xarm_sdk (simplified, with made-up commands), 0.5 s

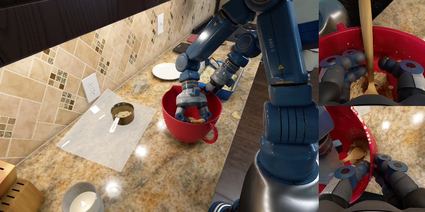R 166 430 1058, -31 41 -86, 92 -9 -38, 1, tips 0 -13 116, 15 11 120, -15 11 120. L 12 422 1029, -65 -45 -61, -61 79 6, 20, tips 0 22 108, 15 -20 109, -15 -20 109. Camera -435 306 1491, 65 37 -66, 50 -86 1
right.set_servo_cartesian([166.4, 429.8, 1058.1, -156.1, -20.1, 75.5])
right.set_gripper_position(11)
right.move_thumb(0.0, -12.9, 116.2)
right.move_index(15.3, 11.1, 119.6)
right.move_middle(-15.0, 11.4, 120.1)
left.set_servo_cartesian([11.5, 422.2, 1029.3, 174.8, -51.9, -138.3])
left.set_gripper_position(145)
left.move_thumb(0.0, 21.9, 108.1)
left.move_index(15.4, -20.2, 109.0)
left.move_middle(-15.1, -20.2, 109.2)

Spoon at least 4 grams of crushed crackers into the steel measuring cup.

right.set_servo_cartesian([166.2, 429.8, 1058.3, -156.0, -20.2, 75.6])
right.set_gripper_position(0)
right.move_thumb(0.0, -7.2, 112.9)
right.move_index(16.1, 7.7, 118.0)
right.move_middle(-14.4, 7.8, 118.4)
left.set_servo_cartesian([11.7, 420.8, 1027.9, 174.8, -51.9, -138.3])
left.set_gripper_position(87)
left.move_thumb(0.0, 18.5, 107.2)
left.move_index(15.4, -17.7, 109.1)
left.move_middle(-15.1, -17.2, 109.5)
